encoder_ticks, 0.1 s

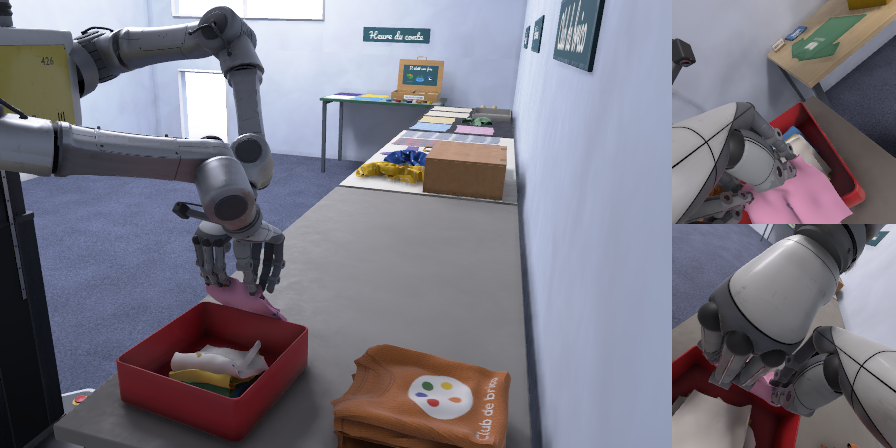R joints 72 45 -76 81 113 -51 -49, 700 -109 162, 0 2 -100, 6 100 2, 0, tips 17 39 135, 27 52 135, 9 56 136, -12 51 132. L joints 103 20 -134 80 23 24 73, 616 -112 161, -1 -1 -100, 5 100 -1, 0, tips 17 -42 134, 25 -55 136, 4 -53 135, -11 -51 132. Torso joints 783. Base. Camera 1109 -899 586, -30 90 -33, 95 33 3
2872,2557,1187,2965,3328,1464,1490,0,17,39,135,27,52,135,9,56,136,-12,51,132,3218,2275,527,2955,2312,2318,2882,0,17,-42,134,25,-55,136,4,-53,135,-11,-51,132,783,0,0,2048

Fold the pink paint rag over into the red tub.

2874,2576,1174,2970,3341,1472,1478,0,21,74,118,20,35,127,6,44,129,-12,51,132,3218,2253,530,2937,2317,2318,2889,0,20,-72,119,21,-37,127,5,-43,130,-11,-51,132,780,0,0,2048
